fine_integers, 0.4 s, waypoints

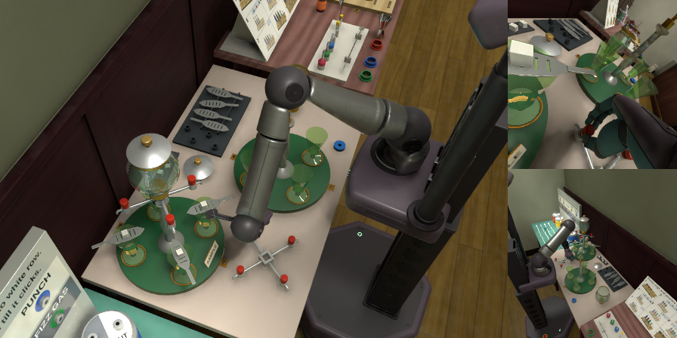R 362 272 60, 4 1 -100, 17 -98 -1, 13, tips 15 31 124, 23 60 125, 6 59 125, -10 43 56, -22 42 51. Base. Camera 53 916 1335, 25 -53 -81, -89 -45 2
36243,27196,6047,-31182,-2734,-632,1331,1537,3143,12397,2334,6022,12481,633,5926,12536,-1033,4295,5571,-2197,4188,5069,0,0,0

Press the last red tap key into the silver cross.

36214,27159,5331,-31170,-2730,-675,0,1621,4155,12101,2243,5530,12315,604,5397,12311,-1056,4325,5559,-2132,4115,5116,-1,2,0
